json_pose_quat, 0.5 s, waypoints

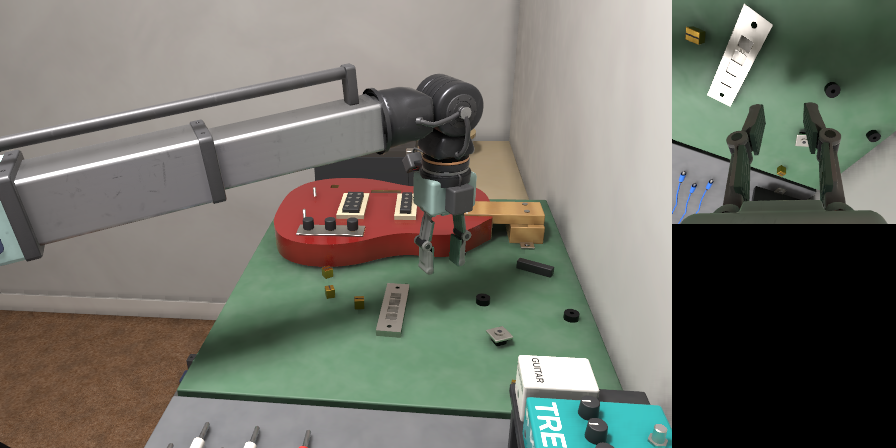R 447 -722 94, 0 1 -100, 54 -84 0, 39. Base. Camera -322 -708 526, 88 16 -44, 16 -99 -5
{"arm": {"position": [0.447, -0.722, 0.094], "rotation": [0.002, -0.960, -0.280, -0.002], "gripper": 0.039}, "base": [0.000, 0.000, 0.000]}

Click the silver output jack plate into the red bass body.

{"arm": {"position": [0.379, -0.801, 0.058], "rotation": [0.002, -0.975, -0.222, -0.001]}}
